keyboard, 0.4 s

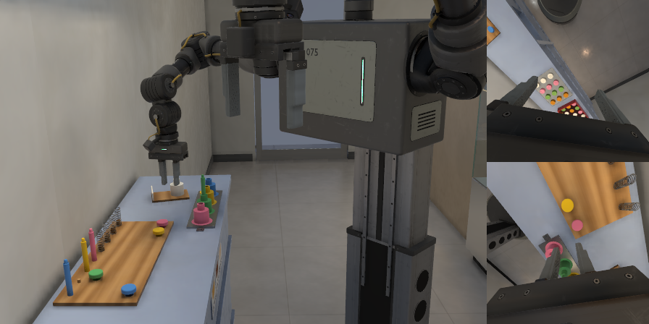R -239 496 1522, 0 100 0, -96 0 29, 30. L 21 133 693, 0 100 0, 66 0 -75, 110. Base. Camera 657, -1 28 96, 100 3 0

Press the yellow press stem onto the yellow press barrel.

R> a66 f11 s97
